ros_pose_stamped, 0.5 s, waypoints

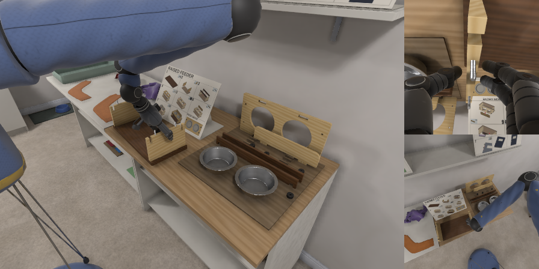R 654 -179 122, 45 -10 -88, 25 97 1, 33, tips 0 -29 176, 15 27 178, -15 27 178. Base. Camera 55 -794 685, 68 48 -56, 57 -82 0
pose: {position: {x: 0.6542, y: -0.1787, z: 0.1217}, orientation: {x: 0.123, y: 0.963, z: -0.023, w: 0.239}}
gripper: {position: 0.0335}
thumb: {thumb_x: 0.0000, thumb_y: -0.0288, thumb_z: 0.1763}
index: {index_x: 0.0152, index_y: 0.0272, index_z: 0.1780}
middle: {middle_x: -0.0152, middle_y: 0.0271, middle_z: 0.1778}
base: {forward: 0.0000, left: 0.0000, turn_left: 0.000}

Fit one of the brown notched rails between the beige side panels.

pose: {position: {x: 0.6585, y: -0.2087, z: 0.1857}, orientation: {x: 0.037, y: 0.976, z: -0.038, w: 0.211}}
gripper: {position: 0.0242}
thumb: {thumb_x: 0.0000, thumb_y: -0.0248, thumb_z: 0.1763}
index: {index_x: 0.0152, index_y: 0.0222, index_z: 0.1780}
middle: {middle_x: -0.0152, middle_y: 0.0231, middle_z: 0.1778}
